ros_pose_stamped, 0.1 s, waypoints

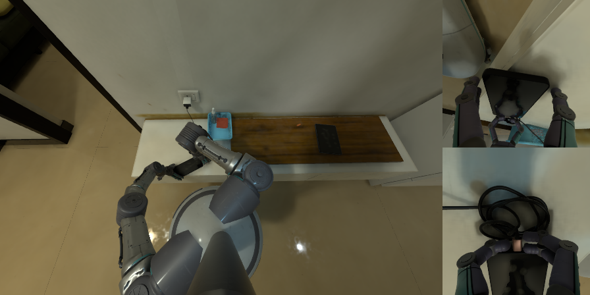R 308 -184 3, -2 -7 -100, -98 21 0, 13, tips 0 -12 82, 8 13 84, -8 12 83. L 354 -31 14, -13 -40 -91, 98 -22 -4, 83, tips 0 50 96, 8 -50 97, -8 -49 97. Camera 22 -43 830, 29 -30 -91, -72 -69 0
right_pose: {position: {x: 0.3076, y: -0.1838, z: 0.0030}, orientation: {x: 0.628, y: -0.778, z: 0.022, w: 0.029}}
right_gripper: {position: 0.0131}
right_thumb: {thumb_x: 0.0000, thumb_y: -0.0120, thumb_z: 0.0820}
right_index: {index_x: 0.0076, index_y: 0.0126, index_z: 0.0837}
right_middle: {middle_x: -0.0076, middle_y: 0.0122, middle_z: 0.0834}
left_pose: {position: {x: 0.3541, y: -0.0309, z: 0.0137}, orientation: {x: 0.758, y: 0.614, z: -0.182, w: 0.119}}
left_gripper: {position: 0.0832}
left_thumb: {thumb_x: 0.0000, thumb_y: 0.0496, thumb_z: 0.0958}
left_index: {index_x: 0.0076, index_y: -0.0496, index_z: 0.0968}
left_middle: {middle_x: -0.0076, middle_y: -0.0491, middle_z: 0.0972}

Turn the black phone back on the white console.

right_pose: {position: {x: 0.3074, y: -0.1850, z: 0.0252}, orientation: {x: 0.626, y: -0.779, z: 0.022, w: 0.031}}
right_gripper: {position: 0.0195}
right_thumb: {thumb_x: 0.0000, thumb_y: -0.0163, thumb_z: 0.0836}
right_index: {index_x: 0.0076, index_y: 0.0155, index_z: 0.0848}
right_middle: {middle_x: -0.0076, middle_y: 0.0157, middle_z: 0.0846}
left_pose: {position: {x: 0.3568, y: -0.0233, z: 0.0354}, orientation: {x: 0.757, y: 0.616, z: -0.181, w: 0.121}}
left_thumb: {thumb_x: 0.0000, thumb_y: 0.0506, thumb_z: 0.0958}
left_index: {index_x: 0.0076, index_y: -0.0489, index_z: 0.0973}
left_middle: {middle_x: -0.0076, middle_y: -0.0496, middle_z: 0.0969}
